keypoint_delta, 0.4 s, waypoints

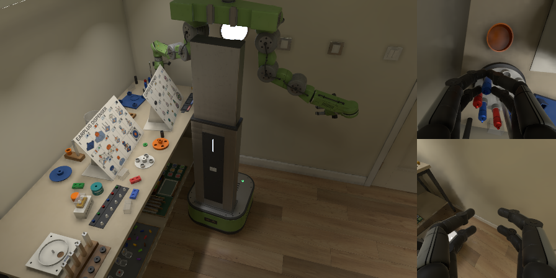R 684 995 1464, -22 54 81, 96 0 26, 40, tips 18 -28 147, 18 28 146, -18 28 146, -18 -28 147. L -385 1065 2018, 0 100 0, -5 0 -100, 0, tips 18 6 146, 18 -6 146, -18 -16 147, -18 16 147. Base. Camera 1150, -1 64 77, 100 1 0

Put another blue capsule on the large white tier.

R500500500495500498504500501t500501500i500500500m500500500r500500499 L497500503500500493501499508t500513499i500489499m500498499r500502499 B500500500
